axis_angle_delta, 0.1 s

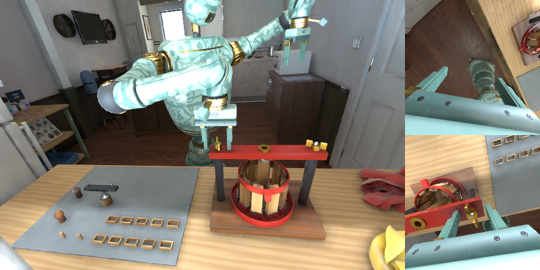R 479 -261 259, 0 0 -100, -73 -69 0, 58. L 398 255 427, 0 0 -100, 0 -100 0, 110. Base. Camera 840 -555 543, -73 49 -47, 59 80 -9

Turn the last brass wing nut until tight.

right position: 0.0 0.0 0.0; rotation: 0.26 0.14 -0.96 1.5
left position: 0.0 0.0 0.0
base: 0.0 0.0 0.0
